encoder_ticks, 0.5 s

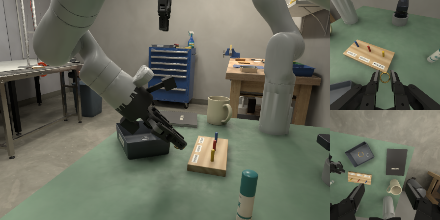R joints -46 31 -82 87 30 88 145, 451 -304 338, 0 0 -100, 0 -100 0, 85. L joints 14 65 -28 65 -9 87 134, 390 -4 86, -72 -18 -67, -24 97 0, 24. Camera 372 518 301, 8 -96 -28, -100 -9 3
1521,2396,1119,3036,2392,3055,3698,85,2209,2792,1727,2793,1950,3035,3578,24

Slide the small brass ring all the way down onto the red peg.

1520,2395,1119,3036,2392,3054,3698,85,2209,2793,1727,2792,1950,3037,3578,23
